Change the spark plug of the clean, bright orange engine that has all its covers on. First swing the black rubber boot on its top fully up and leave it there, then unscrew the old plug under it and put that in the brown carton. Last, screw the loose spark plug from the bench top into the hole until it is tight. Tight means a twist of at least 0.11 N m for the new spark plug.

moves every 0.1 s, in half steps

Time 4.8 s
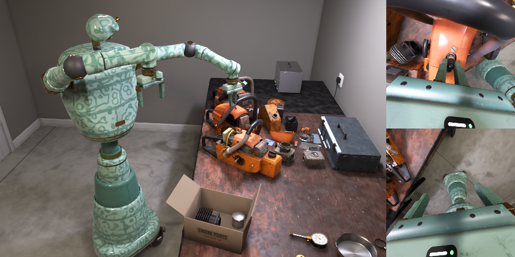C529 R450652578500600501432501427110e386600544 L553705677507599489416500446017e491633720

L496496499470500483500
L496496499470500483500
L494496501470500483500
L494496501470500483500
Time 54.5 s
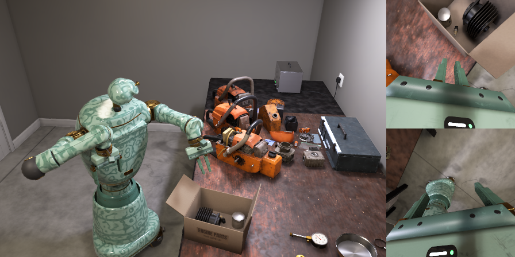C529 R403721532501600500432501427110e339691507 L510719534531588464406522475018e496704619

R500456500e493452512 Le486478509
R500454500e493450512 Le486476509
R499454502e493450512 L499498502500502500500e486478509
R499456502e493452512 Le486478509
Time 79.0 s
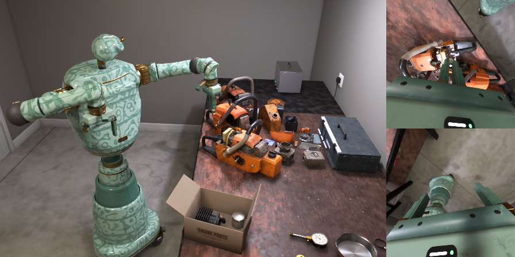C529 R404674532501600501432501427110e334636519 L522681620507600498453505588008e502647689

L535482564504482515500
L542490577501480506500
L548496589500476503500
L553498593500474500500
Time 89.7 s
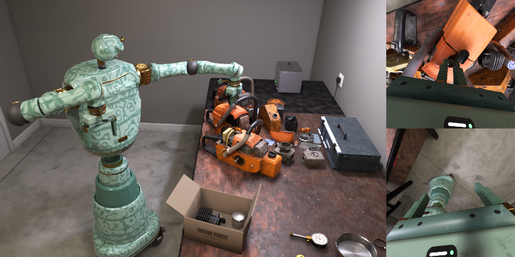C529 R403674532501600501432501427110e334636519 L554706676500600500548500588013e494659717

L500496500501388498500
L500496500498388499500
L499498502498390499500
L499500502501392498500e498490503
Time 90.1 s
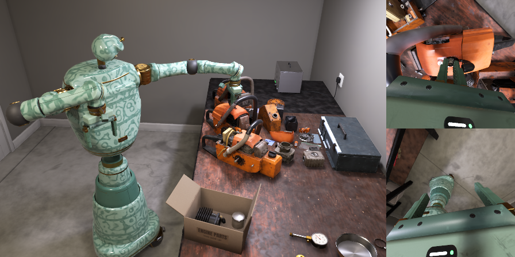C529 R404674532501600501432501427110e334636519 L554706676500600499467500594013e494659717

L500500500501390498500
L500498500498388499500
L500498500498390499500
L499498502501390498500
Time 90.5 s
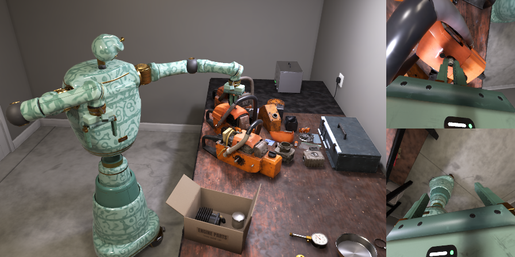C529 R404674532501600501432501427110e334636519 L554706676500600500412500548013e494657717

L500500500501390498500
L498500499498390499500
L498498499498390499500
L499498502498388499500
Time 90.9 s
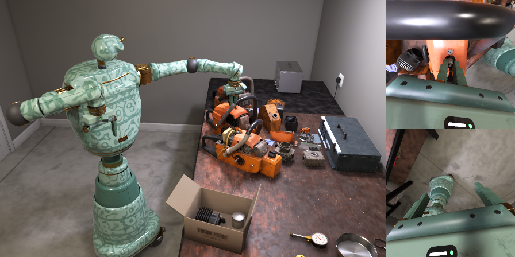C529 R404674532501600501432501427110e334636519 L554706676500600500409500458013e494657717

L499500502500390500500e500490500
L499500502500390500500
L500498500500390497500
L500500500500388497500
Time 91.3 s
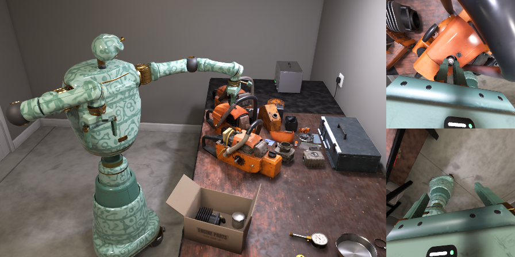C529 R404674532501600501432501427110e334636519 L554706676500600500469500405013e494655717

L500502500500390500500
L499504502500390500500
L499504502498404499487
L500500500498482499500
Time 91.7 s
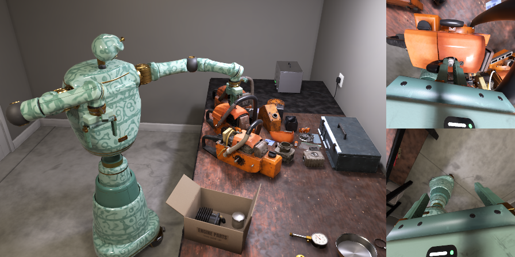C529 R404674532501600501432501427110e334636519 L554707676500600500540501408013e494655717

L498500499500566500500
L498500499500604500500
L498500499502610501500e499500502
L500500500500612503500
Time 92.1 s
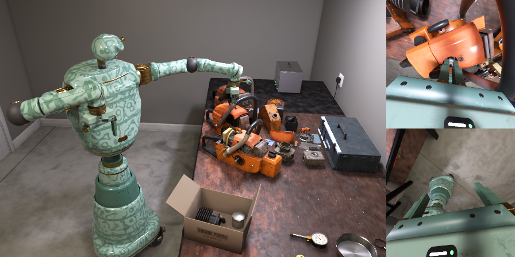C529 R404674532501600501432501427110e334636519 L554707676501600500486500401008e494655717

L500500500500612503500
L498500499502612501500
L498500499502610501500
L498500499503610502500
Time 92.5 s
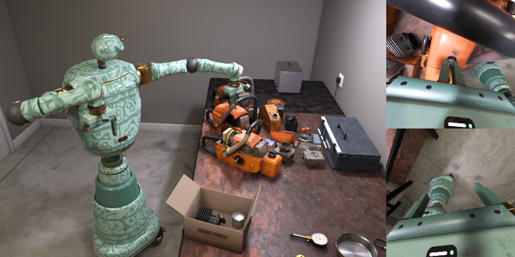C529 R404674532501600501432501427110e334636519 L554707676501600499423500436008e494656718

L498500499503612502500
L498500499503612502500
L498500499503612502500e505496494
L498500499504610501500
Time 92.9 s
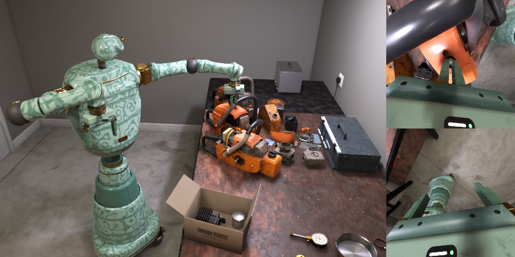C529 R404674532501600501432501427110e334636519 L554707676500600498403501524008e494657718

L498500499504610501500
L498500499504610501500
L498500499503610500500
L498500499503610500500
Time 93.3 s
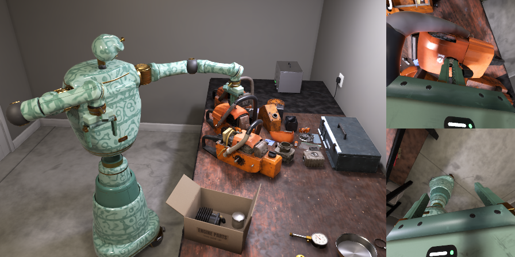C529 R404674532501600501432501427110e334636519 L554707676500600498452501588008e494658717

L498500499503610500500
L498500499503610500500
L498500499503612500500
L498500499503612500500
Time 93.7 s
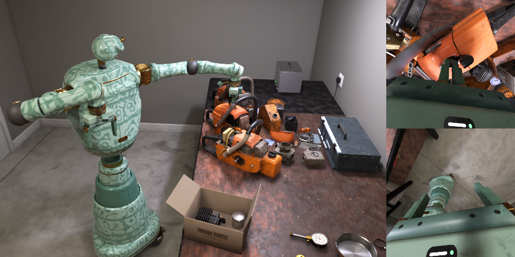C529 R404674532501600501432501427110e334636519 L554707676499600499532501595008e495659717

L497500500503612500500
L497500500503610500500e500500500
L497500500503602500500
L497500500503564500500
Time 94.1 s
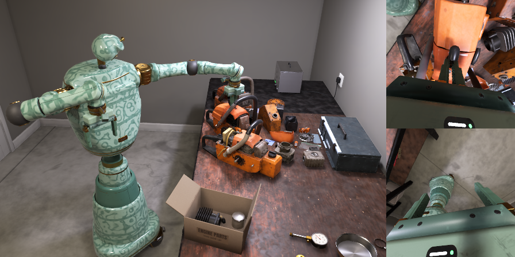C529 R404674532501600501432501427110e334636519 L554707676500600499591501541008e494660717

hold
hold
hold
L497498500501454498510
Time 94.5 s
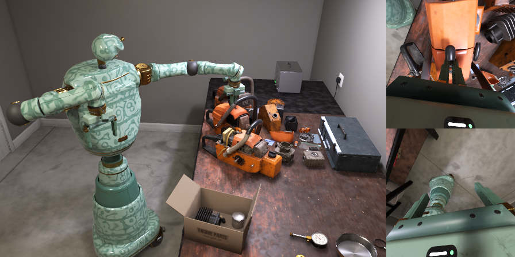C529 R404674532501600501432501427110e334636519 L554707676500600499595501532008e494660717

L497496500501408498505
L500494500501388498500
L500496500501388498500
L500496500501390498500
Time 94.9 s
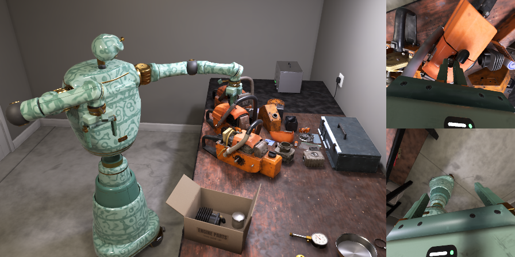C529 R403674532501600501432501427110e334636519 L554706676500600500548500588013e494659717

L499496502500390500500
L499496502500390500500
L499498502500390497500e499488504
L500500500500388497500
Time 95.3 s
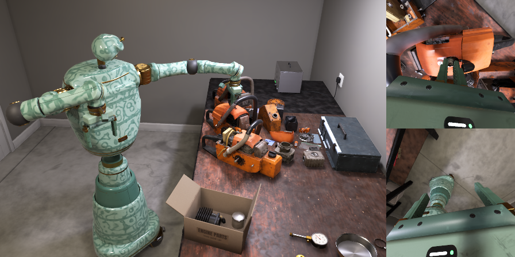C529 R404674532501600501432501427110e334636519 L554706676500600500467500595013e494658717

L500498500498388499500
L500498500500390500500
L499500502500390500500
L500500500500390497500
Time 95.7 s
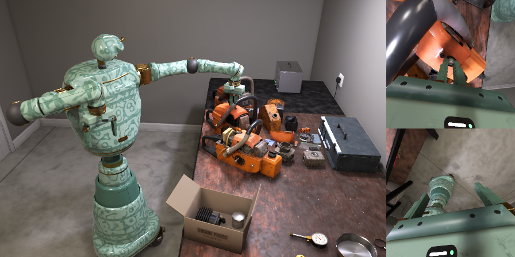C529 R404674532501600501432501427110e334636519 L554706676500600500408500539013e494657717

L499498502500390497500
L497498500500390500500
L498500499500390500500
L500500500498388499500
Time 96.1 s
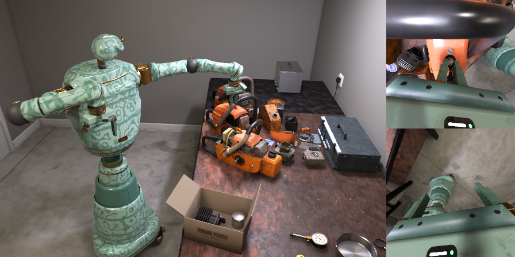C529 R404674532501600501432501427110e334636519 L554706676500600500409500458013e494656717

L500498500498390499500e498492503
L499498502498390499500
L500498500501390498500
L500502500501390498500
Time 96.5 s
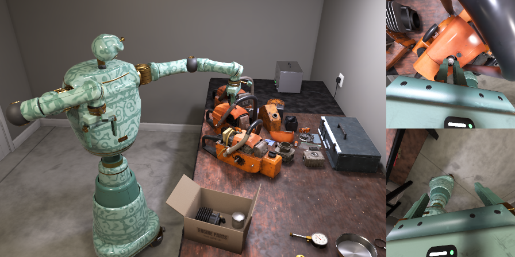C529 R403674532501600501432501427110e334636519 L554706676500600500470500405013e494655717

L498502499498390499500
L499502502498388499500
L499502502500406500487
L500502500500482500500e500494500
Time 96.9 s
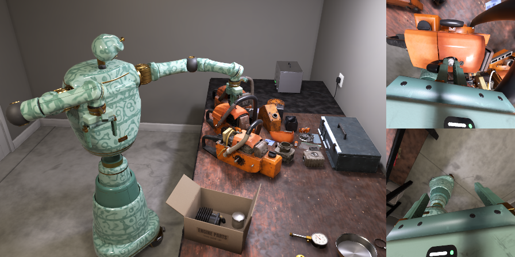C529 R404674532501600501432501427110e334636519 L554706676500600500546500411009e494655717

L500500500500564500500
L500502500500602500500
L500502500500610500500
L500502500500612503500
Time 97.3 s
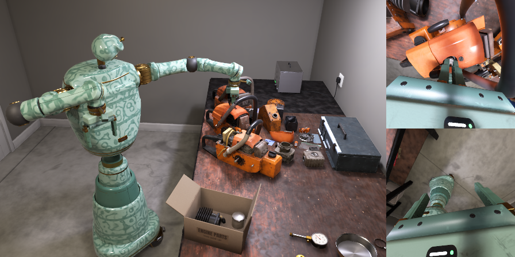C529 R403674532501600501432501427110e334636519 L554707676501600500486500401008e494655717

L500502500500612503500
L500502500502610501500
L498502499502610501500
L498502499503610502500
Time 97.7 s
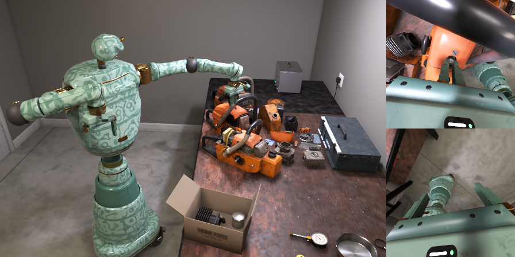C529 R403674532501600501432501427110e334636519 L554707676501600499417500444008e494657718

L498502499503612502500e504498495
L498502499503610502500
L498502499503610502500
L498502499503612502500
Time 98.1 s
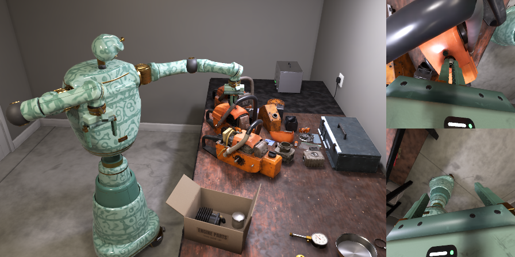C529 R403674532501600501432501427110e334636519 L554707676500600499401501513008e494657718

L498502499504610501500
L498502499503612500500
L498502499502610501500
L498502499502610501500
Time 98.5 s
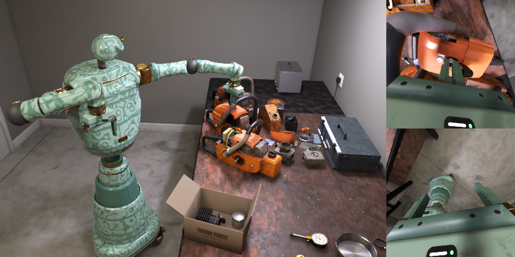C529 R404674532501600501432501427110e334636519 L554707676500600499443501582008e494658717

L498502499503612500500
L498502499503610500500
L497502500502612501500e500498500
L497502500502610501500
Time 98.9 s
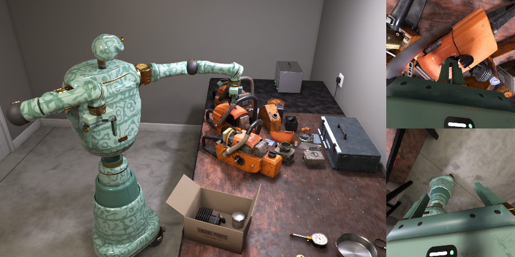C529 R404674532501600501432501427110e334636519 L554707676500600499532501595008e494659717

L497502500504612501500
L497502500504610501500
L497502500502604501500
L497502500502564501500
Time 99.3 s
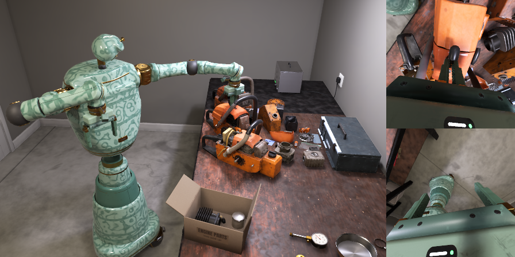C529 R404674532501600501432501427110e334636519 L554707676500600499591501542008e494660717

L497502500503524500500
hold
hold
L497500500503452500510
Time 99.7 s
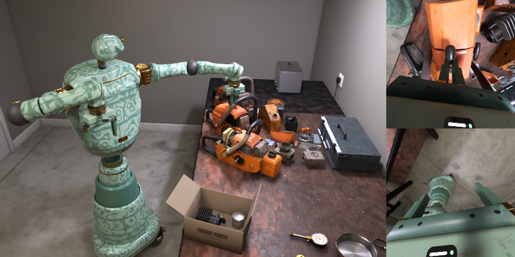C529 R404674532501600501432501427110e334636519 L554707676500600499595500531008e494660717

L497498500503406500505
L497496500503390500500
L500494500501390498500
L500496500501390498500
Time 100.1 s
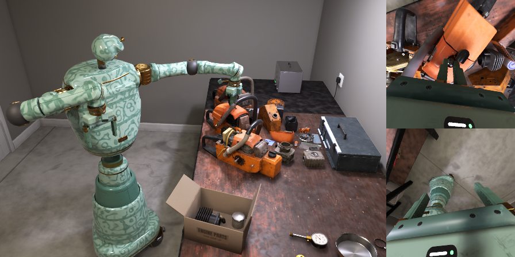C529 R403674532501600501432501427110e334636519 L554706676500600500548500588013e495659717

L499496502498390499500
L499496502498390499500e500486503
L499498502501392498500
L500498500501392498500
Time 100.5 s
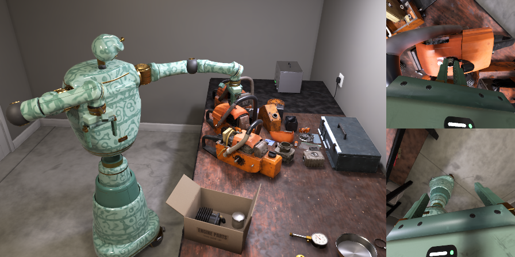C529 R404674532501600501432501427110e334636519 L554706676500600500468500595013e494657717

L500500500498390499500
L500500500498390499500
L499498502500390500500
L500498500501392498500
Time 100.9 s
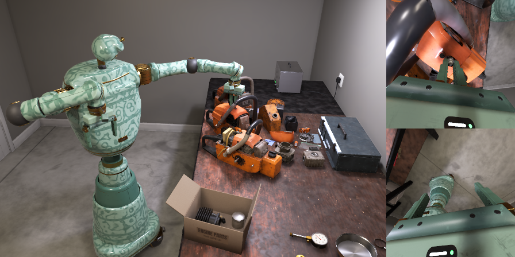C529 R404674532501600501432501427110e334636519 L554706676500600500409500540013e494657717

L500500500501392498500
L498502499498390499500
L499502502498390499500
L499502502500390500500
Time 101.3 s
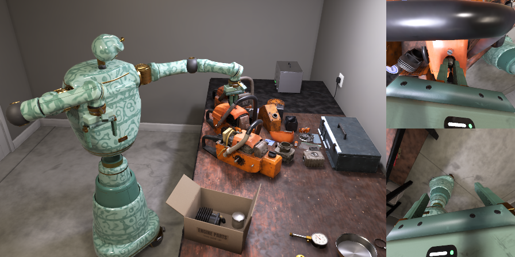C529 R404674532501600501432501427110e334636519 L554706676500600500408500461013e494656717

L500502500500396500500
L500502500501436498500
L499500502501478498500
hold
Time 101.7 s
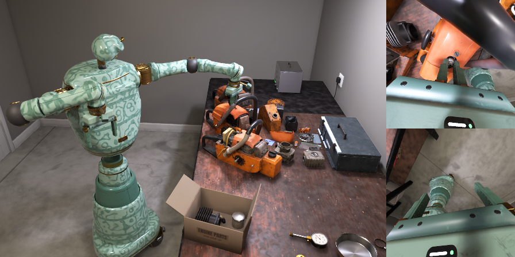C529 R404674532501600501432501427110e334636519 L554707676500600501438501422013e494656717

L498500499497500500487
L498500499
L500498500500500500500
hold
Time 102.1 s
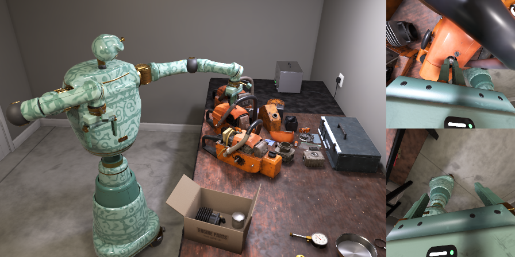C529 R404674532501600501432501427110e334636519 L554707676500600500438500422009e494656717

L498498499500508500500e499492502
L498498499500542500500
L498500499502580501500
L498500499502598501500
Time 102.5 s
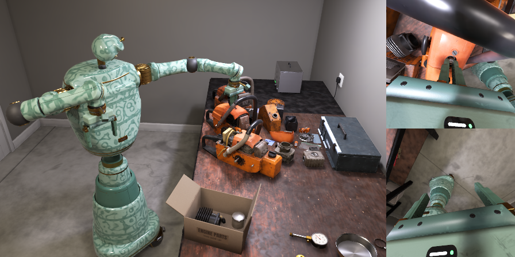C529 R404674532501600501432501427110e334636519 L554707676500600500417500444008e494656717

L498500499502598501500
L498500499502600501500
L498500499502600501500
L498500499502600501500
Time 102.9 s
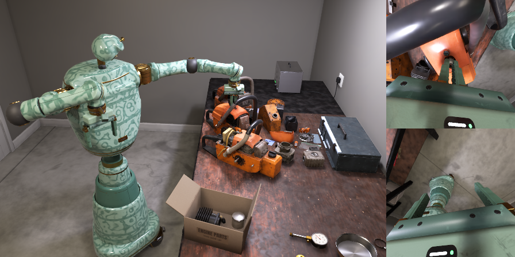C529 R404674532501600501432501427110e334636519 L554707676501600499401501515008e494657718

L498500499503602502500
L498500499503600502500
L498500499503600502500
L497500500503600502500e504498495
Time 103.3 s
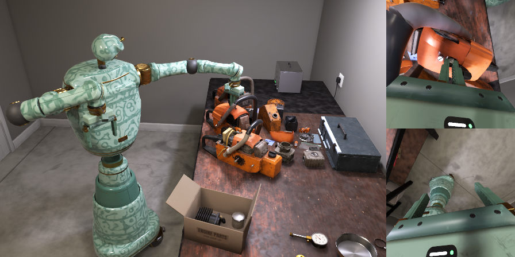C529 R404674532501600501432501427110e334636519 L554707676500600499438501579008e494658717

L497500500503602502500
L498500499503600502500
L498500499503594502500
L498500499503558500500
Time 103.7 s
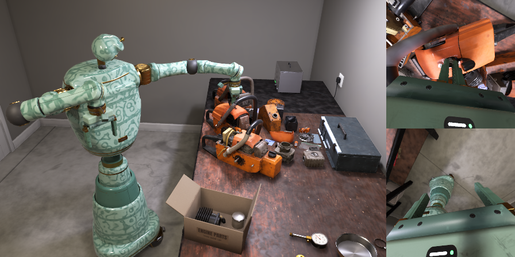C529 R403674532501600501432501427110e334636519 L554707676500600500505500600009e495659717

L500500500500526500500
hold
hold
L500500500500502500510
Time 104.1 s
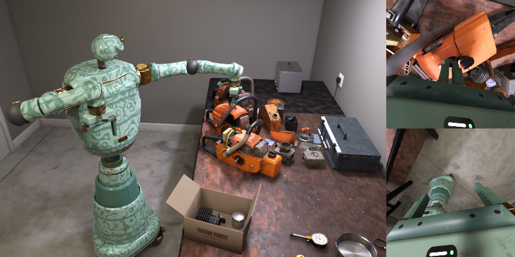C529 R403674532501600501432501427110e334636519 L554707676500600500515500599009e494659717

L500500500500502500505
hold
hold
L497496500
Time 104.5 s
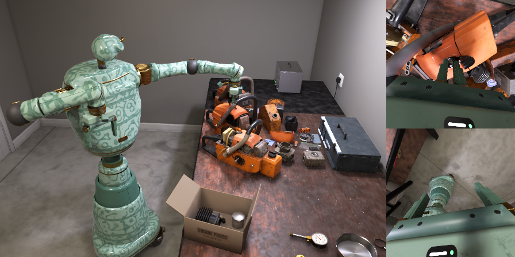C529 R404674532501600501432501427110e334636519 L554707676500600500516500599014e495659717

L497484500
L500468500
L500446500
L498428499500500500511
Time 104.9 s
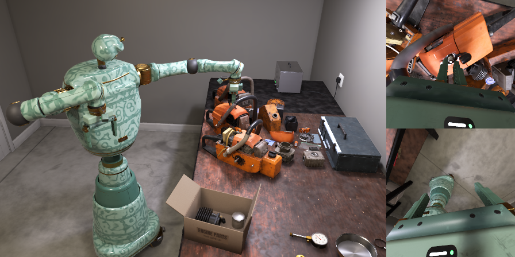C529 R404674532501600501432501427110e334636519 L554700676500600499516501599014e495657716

L489414494
L478408489500500500523
L469420482
L467434478502500501508
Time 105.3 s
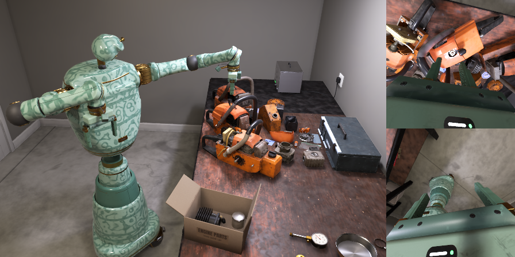C529 R404674532501600501432501427110e334636519 L550682673500600499516501599042e495652715

L472452481
Re500500500 L481470488e497478500
L489486494
hold
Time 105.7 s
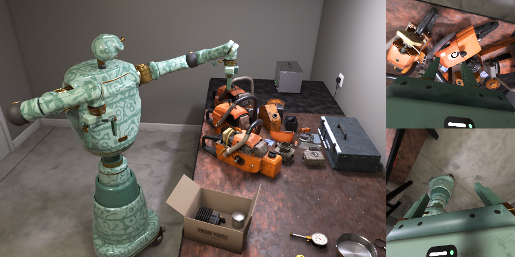C529 R404674532501600501432501427110e334636519 L546674671500600500516500599050e495647714

hold
hold
hold
hold
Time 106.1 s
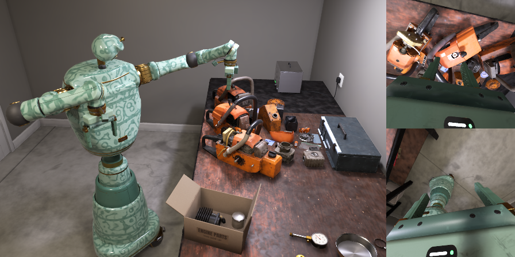C529 R404674532501600501432501427110e334636519 L546675670499600500516500599050e495647714

hold
hold
hold
hold
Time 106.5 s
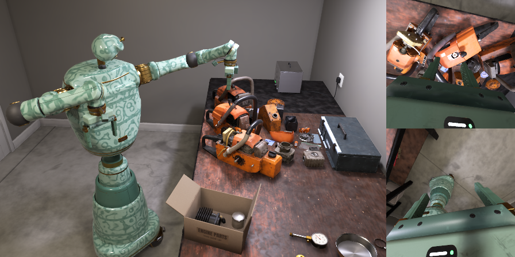C529 R404674532501600501432501427110e334636519 L546675670499600500516500599050e495647714

hold
hold
hold
hold
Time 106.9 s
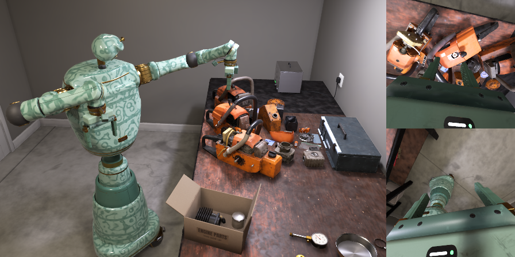C529 R404674532501600501432501427110e334636519 L546675670499600500516500599050e495647714

done
